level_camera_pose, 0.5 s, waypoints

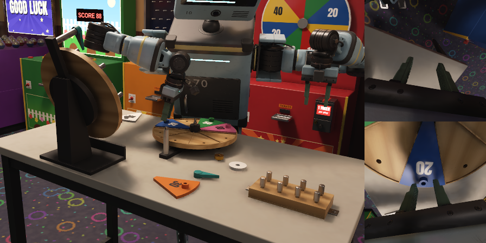R -49 388 1363, -23 97 6, -26 0 -96, 34. L 466 299 1276, 0 100 0, 92 0 -40, 52. Base. Camera 1304, 1 29 96, 100 -3 0
R488597591477597506474500404034 L616575569500600500592500460052 B500500500

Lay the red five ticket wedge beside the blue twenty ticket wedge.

R441599604494600501456498410040
